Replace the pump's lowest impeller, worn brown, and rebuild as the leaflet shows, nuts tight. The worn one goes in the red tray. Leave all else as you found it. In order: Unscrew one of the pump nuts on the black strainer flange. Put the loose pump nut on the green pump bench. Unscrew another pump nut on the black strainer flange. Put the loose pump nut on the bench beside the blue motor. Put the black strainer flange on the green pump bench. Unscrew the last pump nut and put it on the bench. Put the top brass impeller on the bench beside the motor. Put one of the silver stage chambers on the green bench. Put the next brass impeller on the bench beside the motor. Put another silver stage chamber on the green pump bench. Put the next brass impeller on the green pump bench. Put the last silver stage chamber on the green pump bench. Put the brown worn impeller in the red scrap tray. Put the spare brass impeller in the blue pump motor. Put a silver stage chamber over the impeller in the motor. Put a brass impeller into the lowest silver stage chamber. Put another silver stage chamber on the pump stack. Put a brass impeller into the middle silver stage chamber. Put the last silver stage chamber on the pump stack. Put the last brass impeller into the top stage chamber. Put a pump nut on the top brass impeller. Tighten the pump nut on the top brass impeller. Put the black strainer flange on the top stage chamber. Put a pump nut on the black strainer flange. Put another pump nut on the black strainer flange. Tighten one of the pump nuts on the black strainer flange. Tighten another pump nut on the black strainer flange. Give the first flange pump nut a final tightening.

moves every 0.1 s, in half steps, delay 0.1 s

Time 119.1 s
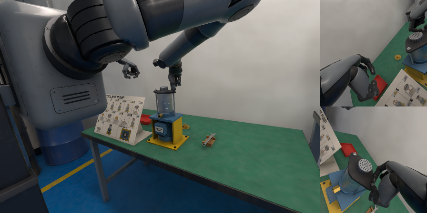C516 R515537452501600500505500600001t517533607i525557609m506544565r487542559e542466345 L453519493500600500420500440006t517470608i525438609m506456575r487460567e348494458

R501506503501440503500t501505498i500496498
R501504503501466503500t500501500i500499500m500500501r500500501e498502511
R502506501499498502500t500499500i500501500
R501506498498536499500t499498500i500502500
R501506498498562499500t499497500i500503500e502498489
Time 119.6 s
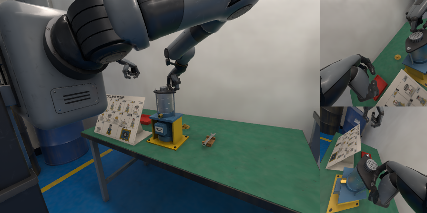C516 R516537453500600500465500594001t517533607i525557609m506544565r487542558e542465346 L453520493500600500420500440006t517470608i525438609m506456575r487460567e348494458

R501502498501572498500t500498500
R502500497503582499500t500498500
R502500497503592499500
R499500497501602498500t500501500i500502500m500500502r500499502
R497498498501610498500e479502572
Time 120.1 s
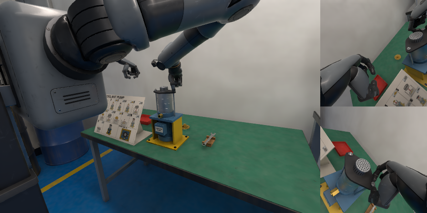C516 R516538452500600500534500594006t517530607i525560609m506544565r487542558e542467347 L453520493500600500420500440006t517470608i525438609m506456575r487460567e348494458

R496498500501614498500i500501500m500500503r500499502
R497498498499616497500m500500507r500499506e459504594
R497500498498616499500t501505500i500495500m500500508r500499506
R497498498498614499500e446510589
R495500497498586499500t501499500i500495500r500500502e454496563
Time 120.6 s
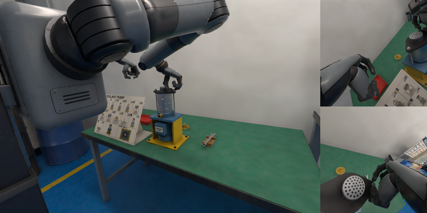C516 R515537452499600501599500516004t517532607i525560609m506544573r487540565e533469368 L453520494500600500420500440006t517470608i525438609m506456575r487460567e348494458

R497500498498540499500t500499500i500499500 L503500499
R499500497t501501499i500497498m500500499
Rt501503499i500497498m500500497r500500497
Rt501504499i500496498 L499498497
Rt500504499m500500497r500500497
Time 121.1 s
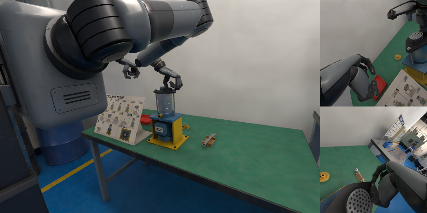C516 R515537451500600501597500478001t518533607i525557609m506544574r487540566e527469376 L453520494500600500420500440006t517470608i525438609m506456575r487460567e348494458

R499502502498490499500m500500497r500500497 L497500501
R502502501500448500500t500504499i500495498m500500497
R504502500499406502500m500500497r500500497
R504504500499388502500i500495497m500500497r500501498e548486417
R504504500499384502500t501505498m500500497r500501498
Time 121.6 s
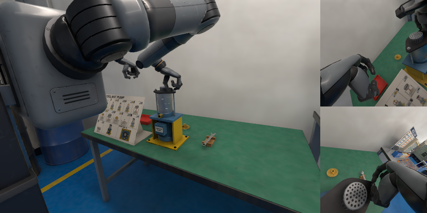C516 R515537452500600500599500514001t517533607i525557609m506544569r487540561e532467369 L453520494500600500420500440006t517470608i525438609m506456575r487460567e348494458

R503504502499384502500e538498411
R503504502500386500500
R503504502500390500500e518496432
R503504502500396500500t502506498i500494497m500500499r500501499e506482456
R502504504502410501500
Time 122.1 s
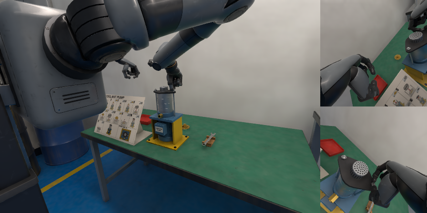C516 R515537452500600499536501593001t517533607i525557608m506544566r487541559e541465348 L453520493500600500420500440006t517470608i525438609m506456575r487460567e347494458

R503504502499424502500t501507498i499493497m500501498r500501498
R503504502499430502500
R501504503500444500500t501504498i500496498m500500499e498502511
R502504501502468501500t500500499i500500499m500499501r500500501
R502506501500500500500t500499500i500501500
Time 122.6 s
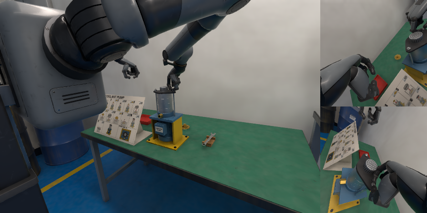C516 R515537453500600500467500595001t517533607i525557609m506545564r486542557e541463346 L453520493500600500420500440006t517470608i525438609m506456575r487460567e348494458

R501506498498536499500t499498500i500502500
R499504497500558500500e503500488
R499500497503568499500e513538487
R502500497501584498500t500499500i500501500e515560498
R504500498501600498500
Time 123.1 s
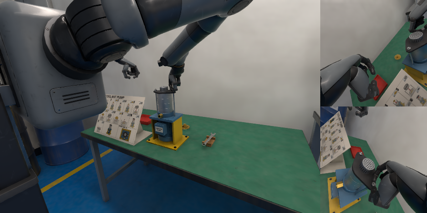C516 R515538452500600499499501600004t517531607i525559608m506544565r487542558e542465345 L453520494500600500420500440006t517470608i525438609m506456575r487460567e348494458

R501498498501610498500t500501500
R497498498501614498500
R497498498502616497500i500501500m500500503r500499503e469506589
R495498497499616497500t501501501i500499501m500500510r500498508e455490597
R497498498499616497500t501500501i500496501m500500509
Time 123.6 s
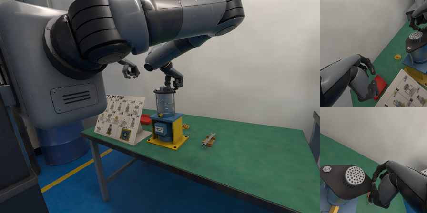C516 R515538452499600501585501553004t517532607i525560608m506544566r487542559e539472359 L453519494500600500420500440006t517470608i525438609m506456575r487460567e348494458

R496498500499614497500r500499505e441494588
R496498500498576499500i499494500e455482559
R497498498t500503499i500498498
Rt501506498i500496497m500500497r500500498
R498500496498494499500t501508497i500494495r500500497
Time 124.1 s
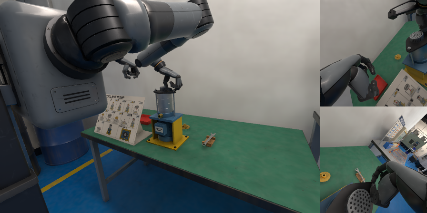C516 R515537452500600501598500479002t517532608i525556610m506544575r487540566e528470376 L453520494500600500420500440006t517470608i525438609m506456575r487460567e348494458

R500500500498460499500m500500497
R502502501497416501500t500507497i499492496m500500497r500500497
R504502500499390502500m500500497r500500497
R504502500499386502500m500500497
R504504500499386502500t502507497m500500497r500500497
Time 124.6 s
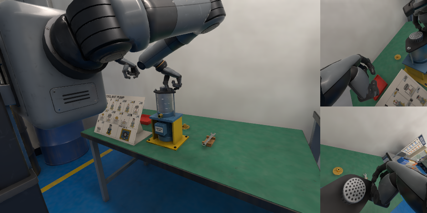C516 R515537452500600500595500531000t517533607i525557609m506544570r487540562e535468366 L453520494500600500420500440006t517470608i525438609m506456575r487460567e348494458

R503504502499386502500e531500416
R502504501500390500500t502508497m500500497r500501497
R502504501500396500500
R502504501499406502500m500500497r500501498e502488473
R502504501499418502500
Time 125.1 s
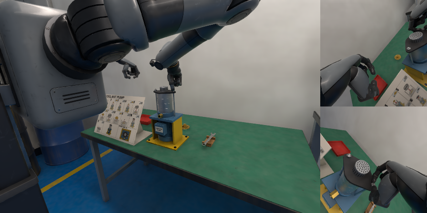C516 R515537452500600500522500598001t517533607i525556609m506544566r487541558e542468346 L453520493500600500420500440006t517470608i525438609m506456575r487460567e347494458

R503506502499426502500
R502504501500438500500t501505498i500496497r500501500 L502500501
R502504501502466501500t500501500i500499500m500500501r500500501
R502506501499498502500t500499500i500501500 L502500501
R501506498498534499500t499498500i500502500r500499500
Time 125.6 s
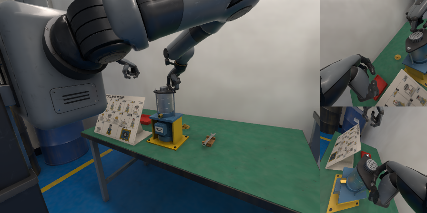C516 R516537453500600501464500593001t517533607i525557609m506544564r487542557e542466345 L453520494500600500420500440006t517470608i525438609m506456575r487460567e348494458

R502504497498560499500t499497500i500503500
R501502498503572499500t500497500
R501500498503582499500t500499500
R502500497501592498500t500501500i500502500m500500502r500500502
R499498497501602498500m500500504r500500504
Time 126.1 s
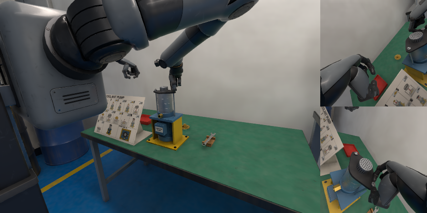C516 R516537452500600499516501599005t517530607i525560609m506544565r487541557e542466345 L453519494500600500420500440006t517470608i525438609m506456575r487460567e348494458

R497500498501610498500t500501500
R497498498501614498500m500500505r500499505e468500586
R497498498501616498500t501500501i500499500m500500507r500499506
R497498498499616497500t501505501i500495500
R495500497498616499500t501500501e447514590
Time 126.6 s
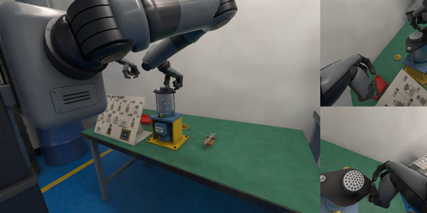C516 R515537452499600501593500538005t517531607i525561609m506544572r487540564e536468363 L453520494500600500420500440006t517470608i525438609m506456575r487460567e348494458

R494500499498586499500i499495500e453498565
R496500500498540499500t500501499i500499499
R499500497497510501500t501504498i500497498m500500498r500500499 L501500498
Rt501505498i500496497m500500497r500500497
Rt501505498i500495497
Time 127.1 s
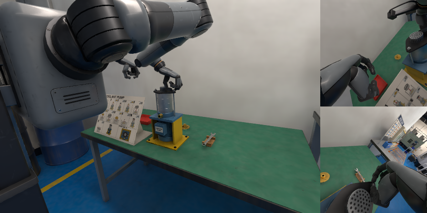C516 R515537451500600501597500477001t517533608i525557609m506544575r487540566e528469376 L453520494500600500420500440006t517470608i525438609m506456575r487460567e348494458

R498500499t500505498m500500497r500500497
R498500499500488500500t500506498m500500497r500500497
R502502501500448500500i499494497m500500497r500500497
R504502500500406500500t501506497i500493496m500500497r500500497e542484435
R504502500499388502500t502507497i500492496m500500497r500500497
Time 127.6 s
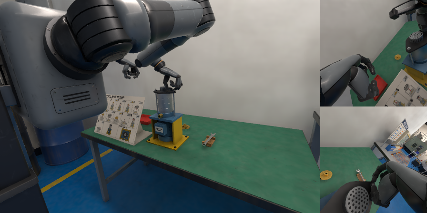C516 R515537452500600500600500494000t517534607i525557609m506544570r487540561e530468373 L453520494500600500420500440006t517470608i525438609m506456575r487460567e348494458

R504504500499384502500e544488410
R503504502499384502500m500500497r500501498
R503504502499386502500
R503504502500392500500e519500434
R502506504500398500500m500501498r500501499e506478456
